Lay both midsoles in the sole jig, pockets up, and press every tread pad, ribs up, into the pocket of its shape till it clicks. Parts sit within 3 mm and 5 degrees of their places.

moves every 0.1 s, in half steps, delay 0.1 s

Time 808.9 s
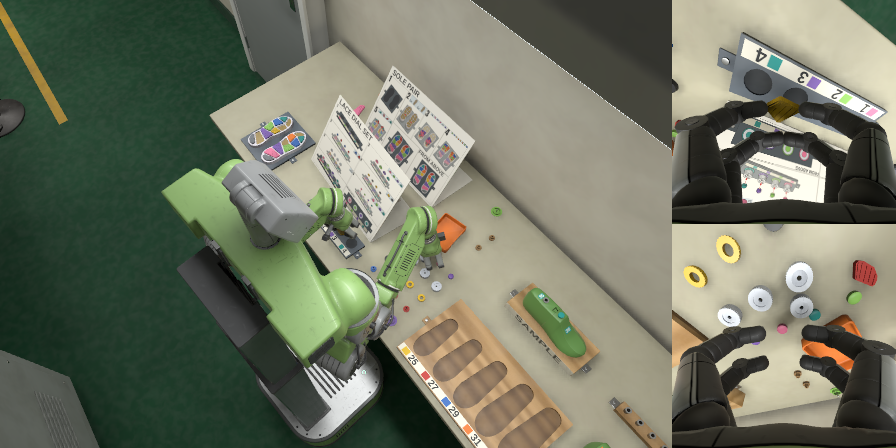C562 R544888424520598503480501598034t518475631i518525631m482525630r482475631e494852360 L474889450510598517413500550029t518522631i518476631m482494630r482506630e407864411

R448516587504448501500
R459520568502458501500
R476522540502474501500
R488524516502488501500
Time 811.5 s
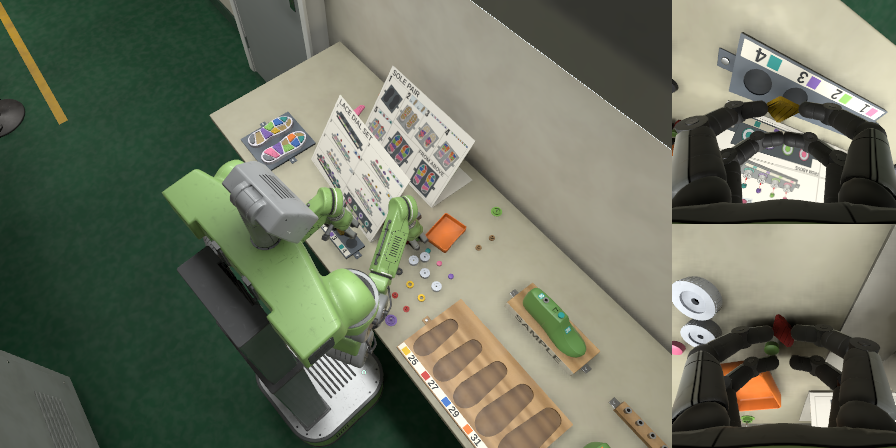C562 R532903446516598512440500580016t518483631i518515632m482513630r482487631e494857368 L474889450510598517413500550029t518522631i518476631m482494630r482506630e407864411

Rm500495500r500505500
Rm500495500r500505500
Rm500495500r500505500
Rt500504499i500497499m500498498r500502498
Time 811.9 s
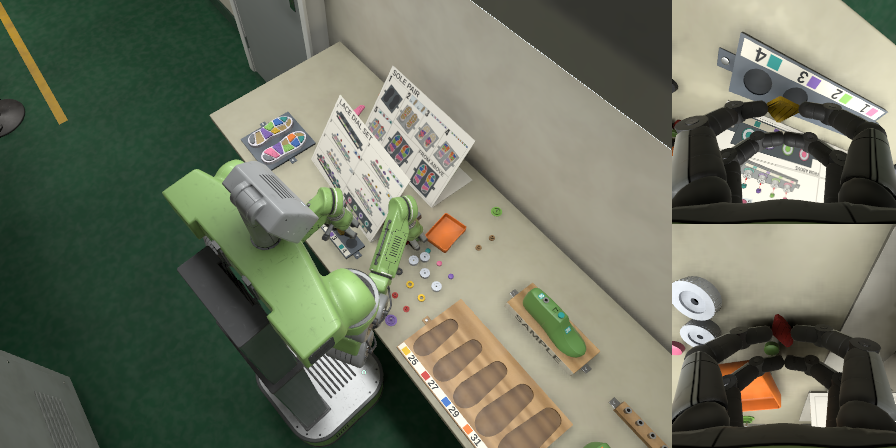C562 R532904446516598512440500580017t518482630i518515630m482507631r482493631e494857368 L474889450510598517413500550029t518522631i518476631m482494630r482506630e407864411

Rt500505499i500495499m500497498r500503498
Rt500502500i500500501m500499499r500501499
Rt500504499i500496498m500496499r500504499
Rm500496498r500504498
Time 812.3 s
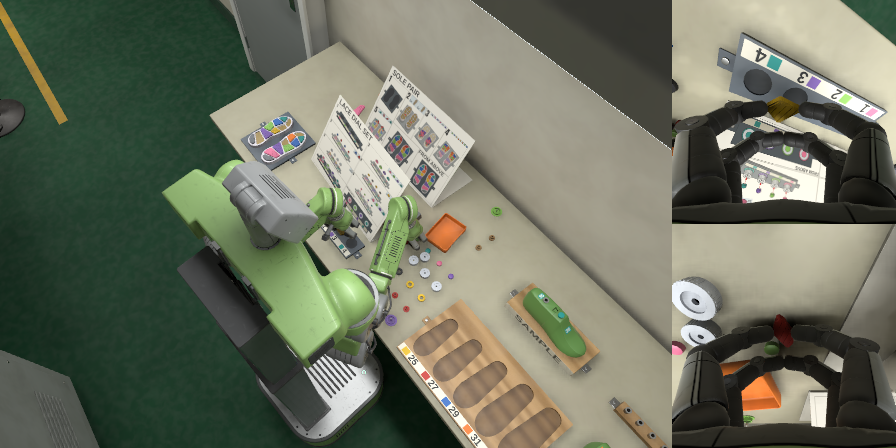C562 R532903446516598512440500580016t518483631i518515631m482506630r482493630e494857368 L474889450510598517413500550029t518522631i518476631m482494630r482506630e407864411

R498498499i500495497m500495498r500505498
R498488499 L497498497500506500500
R500476494 L494498495500512500500e490492494
R503454487e501490498 L489496491500524500500e481488489
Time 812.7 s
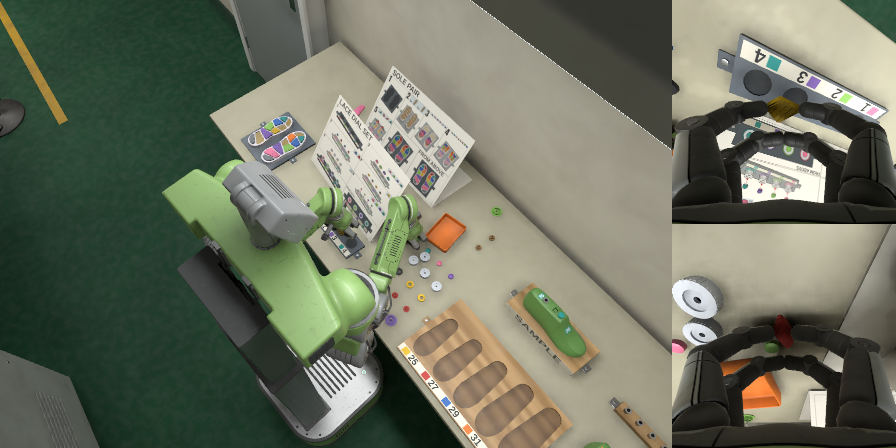C562 R532902446516598512440500580016t518483631i518515631m482506631r482494631e494857368 L474889450510598517415500553029t518522631i518476631m482494630r482506630e407864411

R508436473 L488496487498534499500e479492487
R513430445e501492493 L486498485500540497500e479494484
R513434418e493488454 L486498488501538498500e485498490
R481452406e492490467 L489498491502528501500e486494488
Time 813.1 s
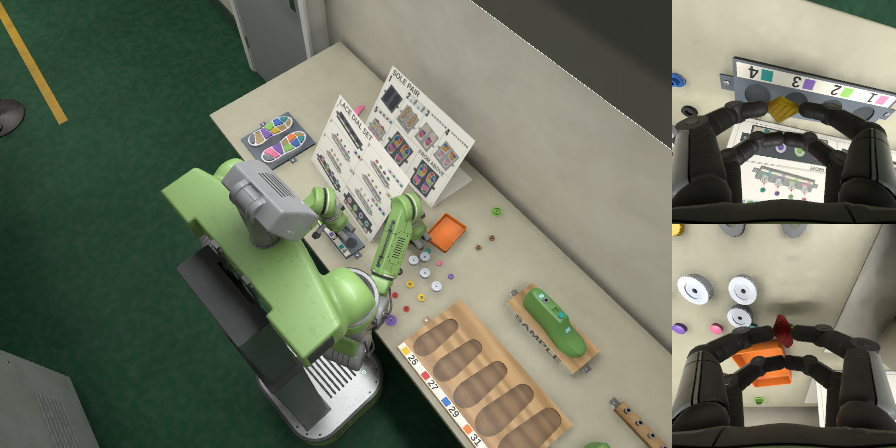C562 R534889438516598513440500580016t518483631i518515631m482506631r482494631e494855366 L472889448515598513431501572029t518522631i518476631m482494630r482506630e402862408

R438470406 L494498492500518500500
R405488420
R389496438 L497498497500502500500
R393500452
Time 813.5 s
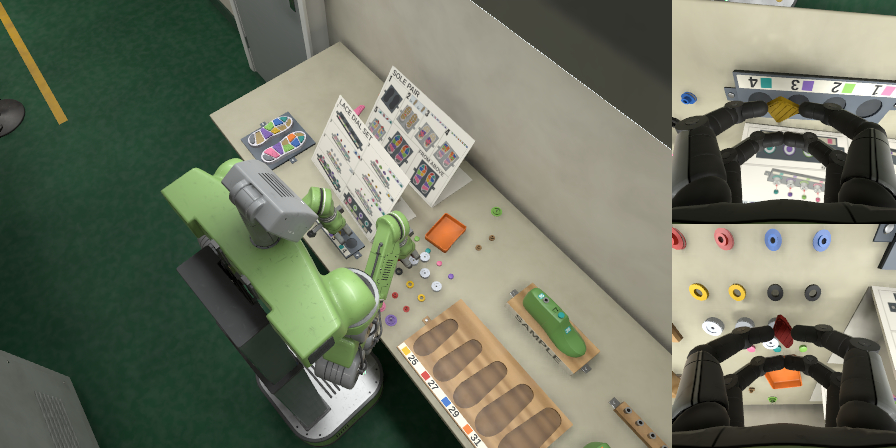C562 R520883420517598513440500580016t518483631i518515631m482506631r482494631e486856349 L471888447516598511440501580029t518522631i518476631m482494630r482506630e400861406

R408502462
R436502473
R461502484
R482502493
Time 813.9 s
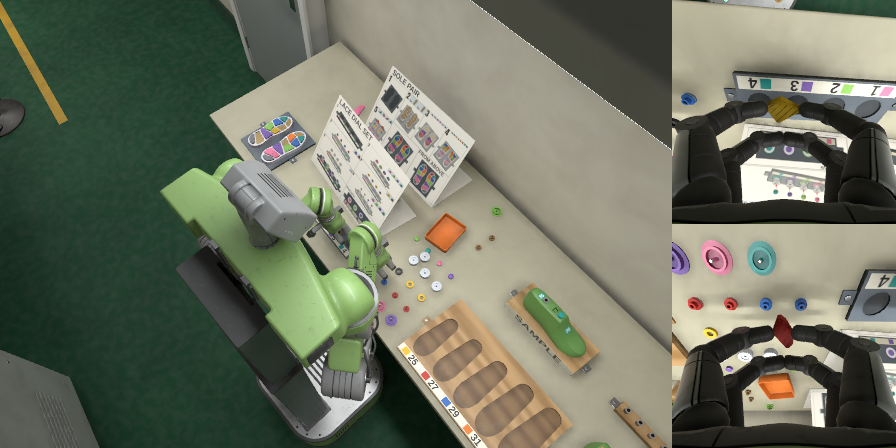C562 R502883412517598513440500580016t518483631i518515631m482506631r482494631e483853335 L470888447516598511440501580029t518522631i518476631m482494630r482506630e400861406

L500500500
R498500499
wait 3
L501500498
R499502502 L503500500
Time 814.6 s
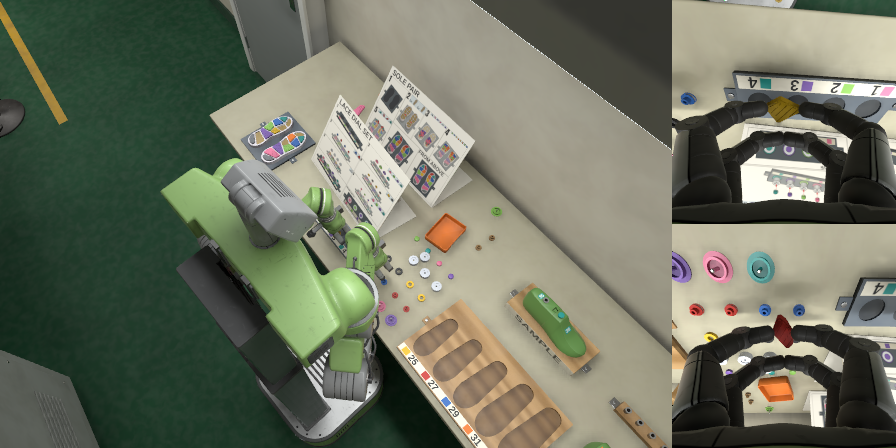C562 R502883412516598512440500580016t518483631i518515631m482506631r482494631e483853335 L471888447516598511440501580029t518522631i518476631m482494630r482506630e400861406

hold
hold
hold
hold
B501504499
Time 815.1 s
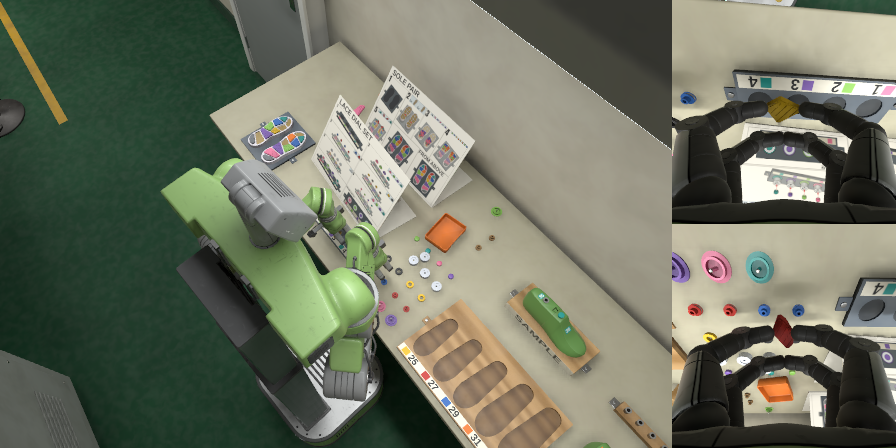C562 R501884412516598512440500580016t518483631i518515631m482506631r482494631e483853335 L471888447516598511440501580029t518522631i518476631m482494630r482506630e401861407

B501510497
B501516495
L496500505 B501520494
B502525492
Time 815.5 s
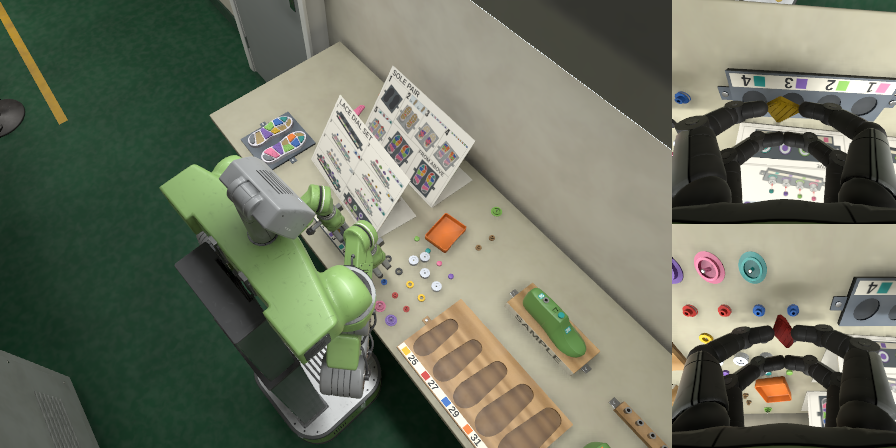C562 R500884415516598512441500580016t518483631i518515631m482506631r482494631e480853337 L469888450516598512440500580029t518522631i518476631m482494630r482506630e399861410

B502531491
B502536490
B502539488
B503543487
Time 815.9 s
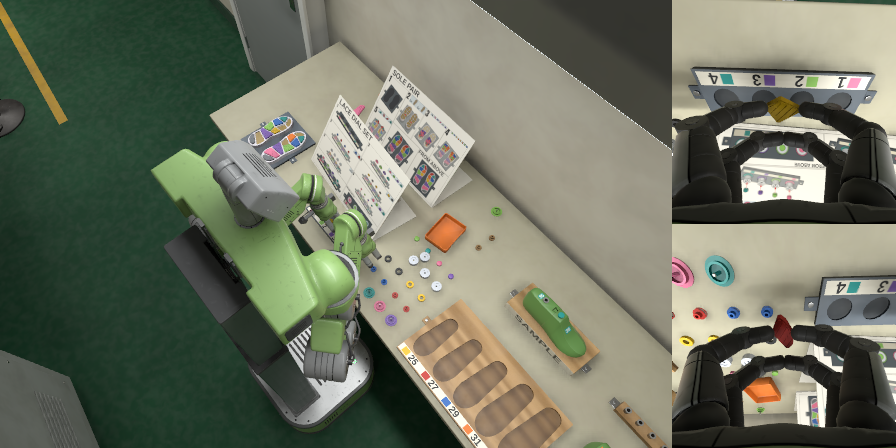C562 R492884425516598512443500582016t518483631i518515631m482506631r482494631e472853347 L463888460516598511443500582029t518522631i518476631m482494630r482506630e392861421

B504547486
B504552485
B504555484
B504558483
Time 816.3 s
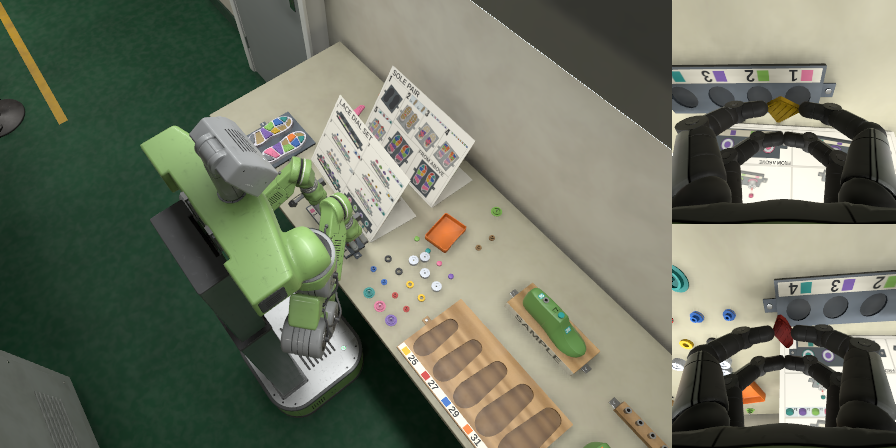C562 R482884439517598511446500584016t518483631i518515631m482506631r482494631e459853361 L455888476517598510446500584029t518522631i518476631m482494630r482506630e383861439

B505560482
B505562481
Rt500504498i500496499 B505565480
L500500500 B505567480
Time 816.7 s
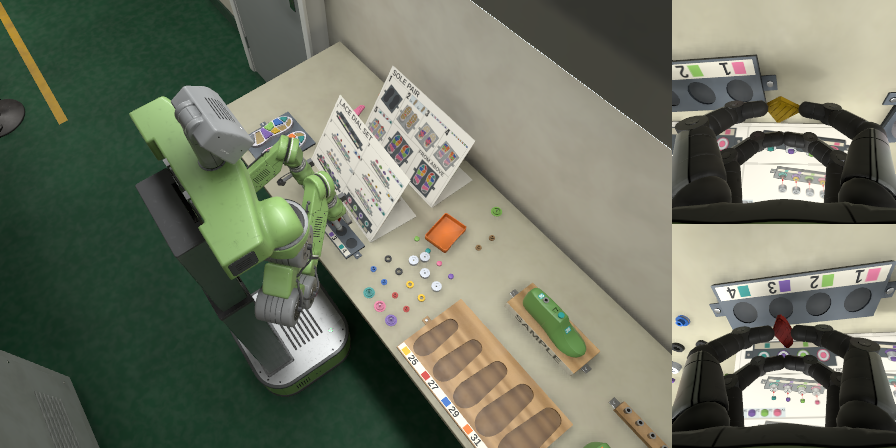C562 R471884458518598510451500587016t518483631i518515631m482506631r482494631e443853381 L445888496518598509451501587029t518522631i518476631m482494630r482506630e371861463

B505568480
B505568480
B505569479
B505569479
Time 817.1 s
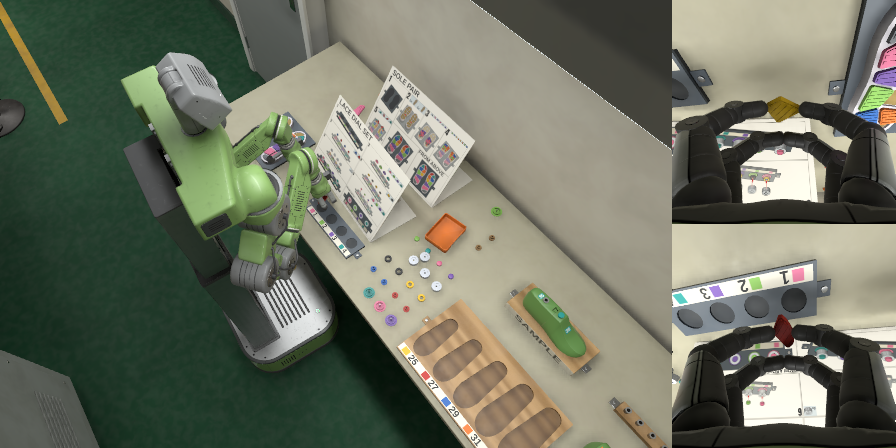C562 R457884483518598509457500590015t518484631i518516632m482506631r482494631e423853411 L434888522518598508457501590029t518522631i518476631m482494630r482506630e357861498

B505569480
Ri500494497 B505569480
B505567480
B505565480
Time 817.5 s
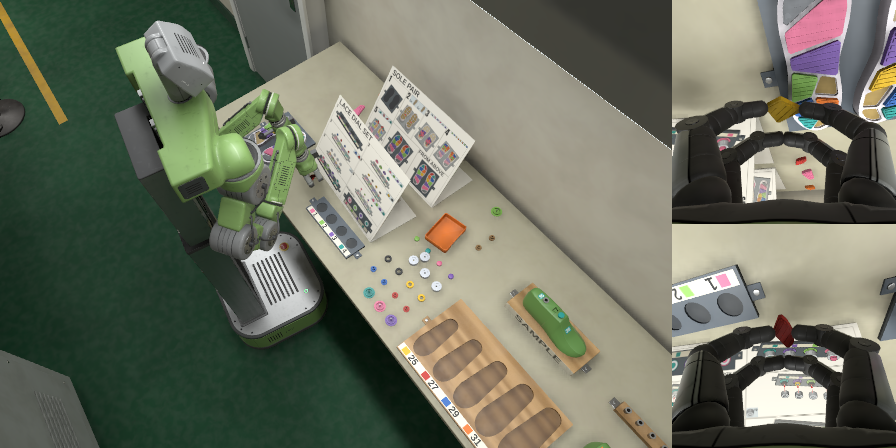C562 R447884505519598508463500593015t518484631i518516632m482506631r482494631e408853435 L426888546519598507463501593029t518522631i518476631m482494630r482506630e348861526

B505563481
B505561482
B504559483
B504556484
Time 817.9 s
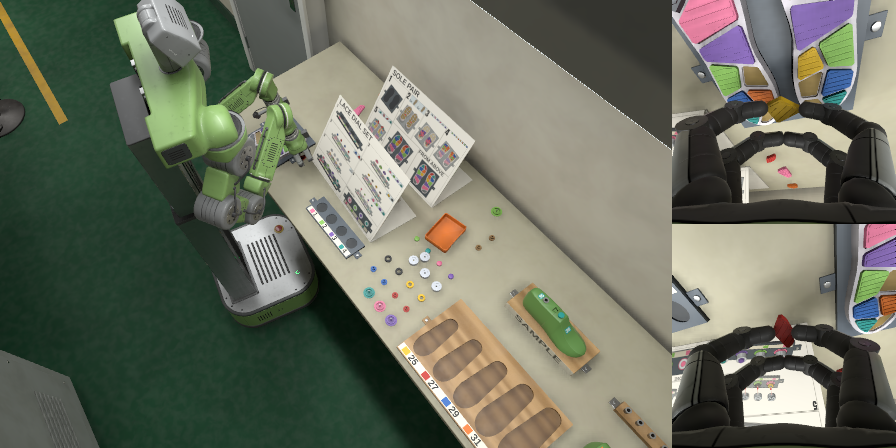C562 R439884526519598506468500595015t518484631i518516632m482506631r482494631e396853458 L421888568519598506468501595029t518522631i518476631m482494630r482506630e341861552

B504552485
B504548485
B503544486
B503540488
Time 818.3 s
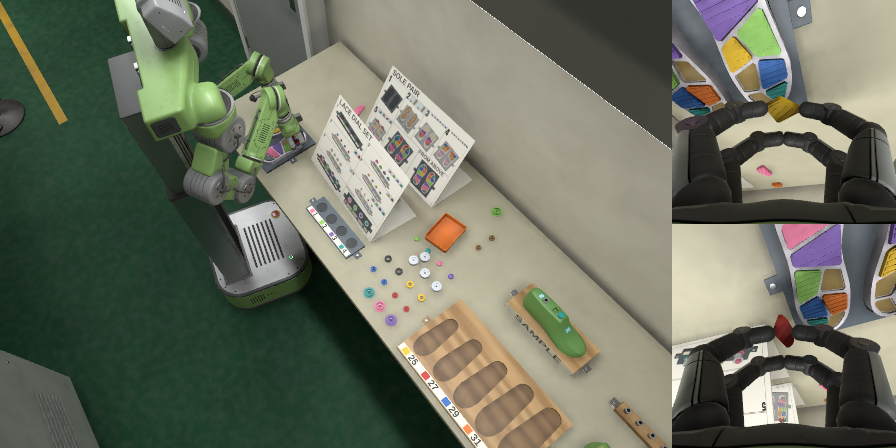C562 R434884541519598506472500596015t518484631i518516632m482506631r482494631e390853473 L417888584519598505472501596029t518522631i518476631m482494630r482506630e338861569

B502536490
B502531491
B501526492
B501521494
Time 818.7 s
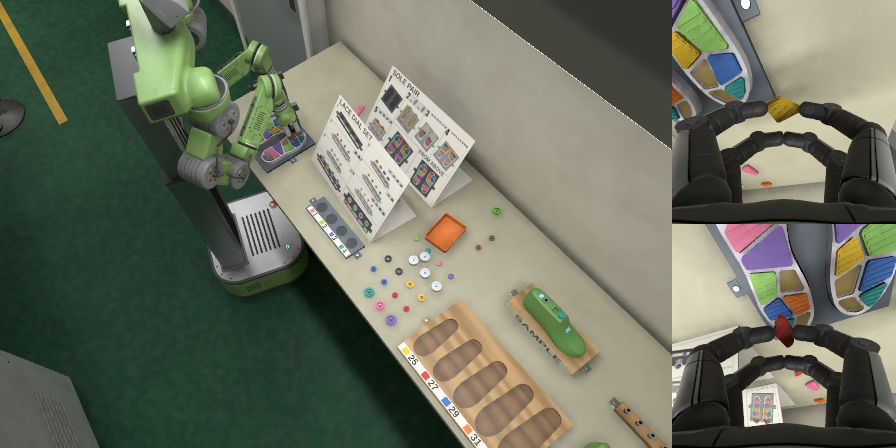C562 R430884553520598505475500597015t518484631i518516632m482506631r482494631e384853487 L415888597519598504475501597029t518522631i518476631m482494630r482506630e335861585

B501517495
B501511496
B501506498
hold
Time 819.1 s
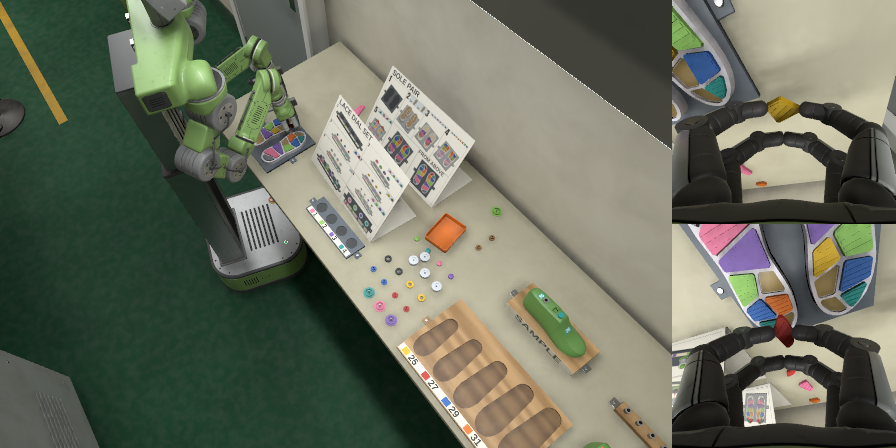C562 R429884558520598505476500597015t518484631i518516632m482506631r482494631e381853494 L414888602519598504476501597029t518522631i518476631m482494630r482506630e334861593

hold
hold
hold
hold
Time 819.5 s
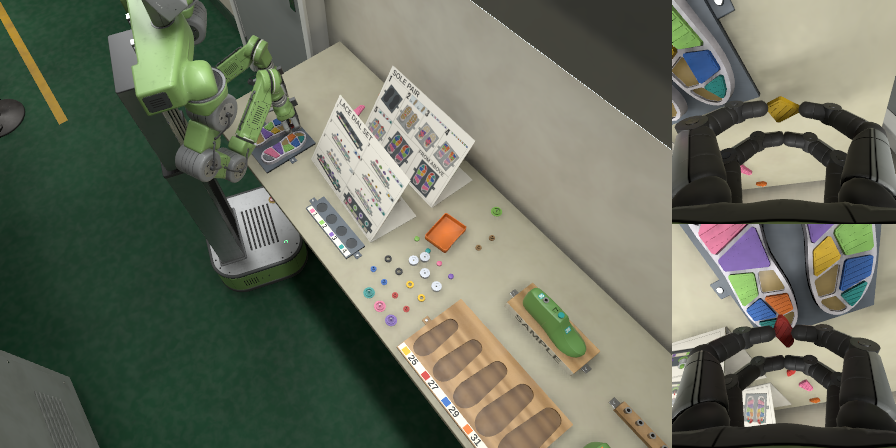C562 R429884558520598505476500597015t518484631i518516632m482506631r482494631e381853494 L414888601519598504476501597029t518522631i518476631m482494630r482506630e334861593

hold
R502500501500508500500 L509500505
R504500499500518500500 L522500509
R511500499500534500500 L545498516
